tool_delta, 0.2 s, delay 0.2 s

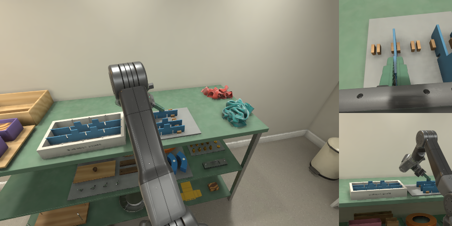R -45 521 776, 74 65 17, 22 0 -98, 4. Base. Camera 595, 0 58 82, 100 0 0

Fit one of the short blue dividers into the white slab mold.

R514500486500500500496 B500500500
